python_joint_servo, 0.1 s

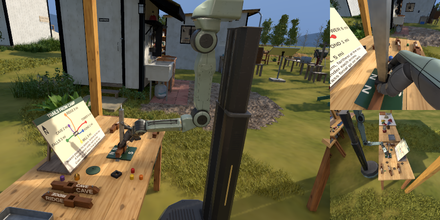R joints -1 -9 94 -47 -67 124, 513 -140 79, 56 -9 -83, -16 -99 0, 25, tips 20 25 149, 20 83 150, 8 54 77, -13 51 68. Torso joints 760. Base. Camera 326 1083 740, -6 -94 -33, -100 5 5
arm.servo_j([-0.014, -0.158, 1.637, -0.819, -1.162, 2.170])
arm.gripper.move(0.025)
arm.move_thumb(0.020, 0.025, 0.149)
arm.move_index(0.020, 0.083, 0.150)
arm.move_middle(0.008, 0.054, 0.077)
arm.move_ring(-0.013, 0.051, 0.068)
torso.move(0.760)
base.move(0.000, 0.000, 0.000)

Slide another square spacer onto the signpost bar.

arm.servo_j([-0.013, -0.156, 1.636, -0.817, -1.162, 2.167])
arm.gripper.move(0.010)
arm.move_thumb(0.022, 0.031, 0.148)
arm.move_index(0.021, 0.078, 0.149)
arm.move_middle(0.008, 0.053, 0.079)
arm.move_ring(-0.013, 0.050, 0.069)
